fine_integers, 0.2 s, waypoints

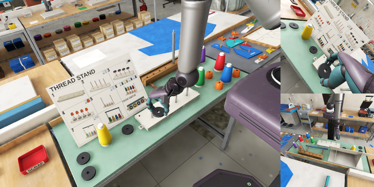R 371 259 122, 0 0 -100, 89 46 0, 50, tips 15 13 124, 24 79 126, 7 78 125, -10 43 56, -22 41 51. Base. Camera -110 528 690, 71 -29 -64, -46 -88 -11
37115,25888,12223,16272,26835,-5,5026,1464,1310,12432,2398,7851,12559,672,7822,12529,-984,4282,5590,-2170,4135,5108,0,0,0

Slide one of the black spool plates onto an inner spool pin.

39506,19890,14464,16591,26642,-21,3529,1576,2660,12259,2365,7138,12520,654,7180,12406,-998,4222,5610,-2093,4054,5152,-4,11,0
